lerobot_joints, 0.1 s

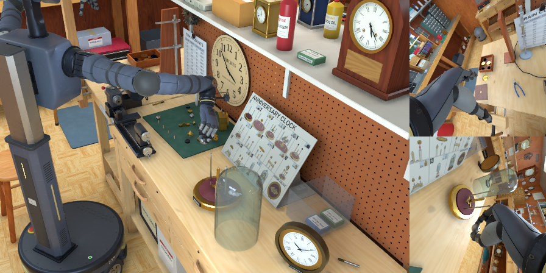R joints 68 106 -88 91 68 -105 99, 163 -686 162, -38 27 -88, -55 -84 -2, 8, tips 16 31 124, 15 64 125, 6 45 63, -10 43 56, -22 42 50. L joints 109 43 -72 102 78 -98 56, 541 175 456, 0 0 -100, -100 0 0, 96, tips 15 12 123, 21 -106 124, 4 -106 125, -13 -107 122, -28 -104 102. Torso joints 718. Base. Camera -1114 -1381 1111, 74 40 -54, 48 -88 0
{"right_j1.pos": 67.7, "right_j2.pos": 105.6, "right_j3.pos": -87.9, "right_j4.pos": 91.3, "right_j5.pos": 68.5, "right_j6.pos": -105.5, "right_j7.pos": 99.4, "right_grip.pos": 9, "right_thumb_x.pos": 15.6, "right_thumb_y.pos": 31.3, "right_thumb_z.pos": 124.0, "right_index_x.pos": 15.4, "right_index_y.pos": 64.4, "right_index_z.pos": 124.9, "right_middle_x.pos": 6.5, "right_middle_y.pos": 44.8, "right_middle_z.pos": 63.0, "right_ring_x.pos": -10.1, "right_ring_y.pos": 43.3, "right_ring_z.pos": 55.7, "right_little_x.pos": -21.8, "right_little_y.pos": 41.5, "right_little_z.pos": 50.5, "left_j1.pos": 108.6, "left_j2.pos": 42.7, "left_j3.pos": -71.5, "left_j4.pos": 101.8, "left_j5.pos": 78.0, "left_j6.pos": -98.2, "left_j7.pos": 56.1, "left_grip.pos": 100, "left_thumb_x.pos": 15.1, "left_thumb_y.pos": 12.0, "left_thumb_z.pos": 123.1, "left_index_x.pos": 21.1, "left_index_y.pos": -105.6, "left_index_z.pos": 124.2, "left_middle_x.pos": 4.0, "left_middle_y.pos": -106.2, "left_middle_z.pos": 125.3, "left_ring_x.pos": -12.5, "left_ring_y.pos": -106.9, "left_ring_z.pos": 121.5, "left_little_x.pos": -28.1, "left_little_y.pos": -104.4, "left_little_z.pos": 102.2, "t1.pos": 718.3, "forward.pos": 0.0, "left.pos": 0.0, "turn_left.pos": 0.0}

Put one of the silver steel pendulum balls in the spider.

{"right_j1.pos": 66.9, "right_j2.pos": 108.1, "right_j3.pos": -85.6, "right_j4.pos": 84.6, "right_j5.pos": 66.5, "right_j6.pos": -103.5, "right_j7.pos": 90.0, "right_grip.pos": 0, "right_thumb_x.pos": 17.0, "right_thumb_y.pos": 44.4, "right_thumb_z.pos": 120.0, "right_index_x.pos": 17.1, "right_index_y.pos": 52.2, "right_index_z.pos": 121.1, "right_middle_x.pos": 6.5, "right_middle_y.pos": 44.9, "right_middle_z.pos": 63.0, "right_ring_x.pos": -10.2, "right_ring_y.pos": 43.5, "right_ring_z.pos": 55.5, "right_little_x.pos": -21.2, "right_little_y.pos": 40.8, "right_little_z.pos": 51.0, "left_j1.pos": 108.6, "left_j2.pos": 42.7, "left_j3.pos": -71.6, "left_j4.pos": 101.8, "left_j5.pos": 78.0, "left_j6.pos": -98.2, "left_j7.pos": 56.1, "left_grip.pos": 100, "left_thumb_x.pos": 15.1, "left_thumb_y.pos": 12.0, "left_thumb_z.pos": 123.1, "left_index_x.pos": 21.1, "left_index_y.pos": -105.6, "left_index_z.pos": 124.2, "left_middle_x.pos": 4.0, "left_middle_y.pos": -106.2, "left_middle_z.pos": 125.3, "left_ring_x.pos": -12.5, "left_ring_y.pos": -106.9, "left_ring_z.pos": 121.5, "left_little_x.pos": -28.1, "left_little_y.pos": -104.4, "left_little_z.pos": 102.2, "t1.pos": 718.3, "forward.pos": 0.0, "left.pos": 0.0, "turn_left.pos": 0.0}
